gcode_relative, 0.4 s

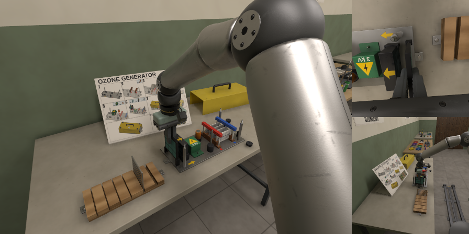R 601 -142 102, 0 0 -100, 0 100 0, 7. Base. Camera 135 119 511, 74 -45 -51, -53 -85 -1

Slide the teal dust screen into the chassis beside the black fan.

G91 G1 X0.0 Y0.0 Z-13.3 A0.0 B0.0 C0.0 S0.0
